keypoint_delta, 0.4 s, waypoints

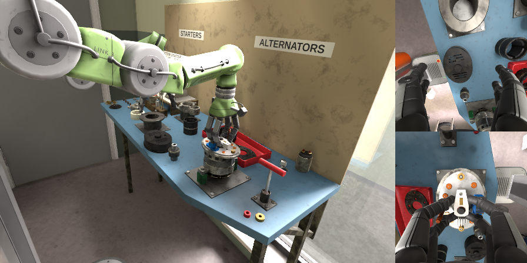R 94 348 667, 1 100 -2, -80 0 -59, 20, tips 19 -17 146, 18 19 146, -18 15 145, -18 -14 145. L -159 333 924, 0 100 -1, 93 0 37, 126, tips 18 73 147, 18 -74 147, -18 -74 146, -18 74 147. Base. Camera 500, 2 43 90, 100 -4 0

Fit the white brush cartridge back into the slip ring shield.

R500500499502500503495500497t500498500i500501500m500501500r500499500 L502580464485500531516501473t500500500i500500500m500500501r500500500 B500500500
